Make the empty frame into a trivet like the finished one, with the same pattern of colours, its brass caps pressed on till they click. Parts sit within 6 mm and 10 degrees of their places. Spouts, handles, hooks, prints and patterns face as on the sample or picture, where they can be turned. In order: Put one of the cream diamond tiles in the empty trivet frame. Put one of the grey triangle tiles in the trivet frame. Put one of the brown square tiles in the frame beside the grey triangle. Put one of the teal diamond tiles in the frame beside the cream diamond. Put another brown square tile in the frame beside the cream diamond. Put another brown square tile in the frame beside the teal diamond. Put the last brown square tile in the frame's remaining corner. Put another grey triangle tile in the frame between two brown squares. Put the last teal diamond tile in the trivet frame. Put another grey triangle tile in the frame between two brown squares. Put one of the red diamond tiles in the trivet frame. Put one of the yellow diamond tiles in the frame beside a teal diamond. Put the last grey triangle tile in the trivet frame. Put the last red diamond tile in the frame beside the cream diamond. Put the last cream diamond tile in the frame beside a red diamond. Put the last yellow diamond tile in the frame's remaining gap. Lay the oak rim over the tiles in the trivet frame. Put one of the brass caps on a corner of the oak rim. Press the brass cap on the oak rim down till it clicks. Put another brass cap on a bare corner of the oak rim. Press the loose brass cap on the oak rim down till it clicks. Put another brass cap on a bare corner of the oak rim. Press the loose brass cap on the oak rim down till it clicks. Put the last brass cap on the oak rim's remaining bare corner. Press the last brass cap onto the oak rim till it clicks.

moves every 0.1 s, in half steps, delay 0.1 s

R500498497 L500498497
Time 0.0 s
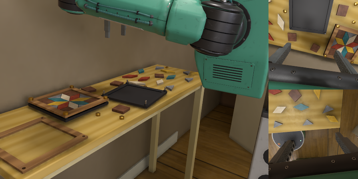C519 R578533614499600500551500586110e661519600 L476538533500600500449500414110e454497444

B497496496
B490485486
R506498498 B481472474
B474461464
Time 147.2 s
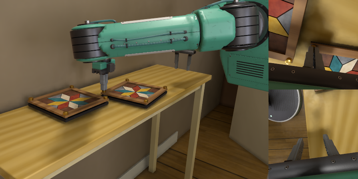C519 R559580561499600499412500547050e629502620 L465595518499600500547500588015e467529426

L503502501500500500523
hold
hold
L502494499
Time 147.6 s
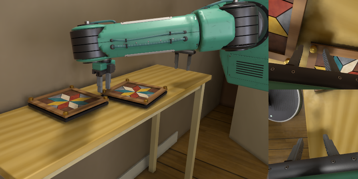C519 R559580561499600499412500547050e629502620 L465596518500600500547500588050e467529426

L502482499
L498468497
L487468482
L471472464
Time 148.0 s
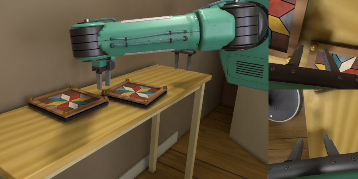C519 R559580561499600499412500547050e629502620 L465592518500600500547500588050e467528425

L449470445e500476451
L434462428
L428460422
L433460426
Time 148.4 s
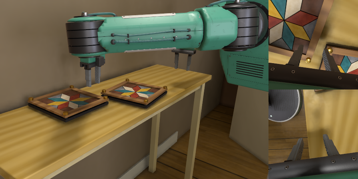C519 R558580561499600499412500547050e629502620 L453585505500600500547500588050e467523415

L447470441
L464478461
L483488480
L496494493
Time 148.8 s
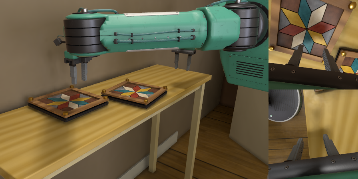C519 R558580560499600499412500547050e629502620 L442579494500600500547500588050e468521405

hold
hold
hold
hold
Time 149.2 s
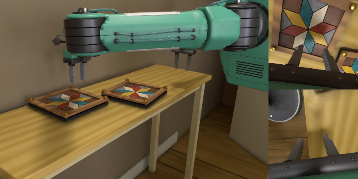C519 R558580560499600499412500547050e629502620 L442579494500600500547500588050e468521405

hold
hold
hold
hold
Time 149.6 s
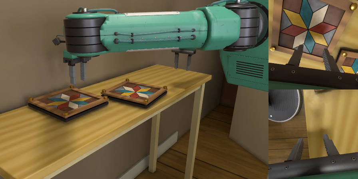C519 R558580560499600499412500547050e629502620 L442579494500600500547500588050e468521405

done
